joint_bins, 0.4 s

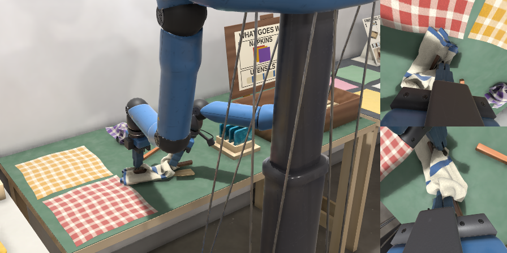R joints -30 -4 93 12 -67 -30, 414 31 853, 23 36 -90, 85 -53 0, 6. L joints -12 7 83 -1 -85 102, 492 135 847, 10 0 -100, 100 0 10, 2. Torso joints 797. Base. Camera -818 840 1678, 74 -53 -42, -59 -81 -1

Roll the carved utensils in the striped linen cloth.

128 128 128 128 127 128 109 128 128 128 128 128 128 8 128 128 128 128
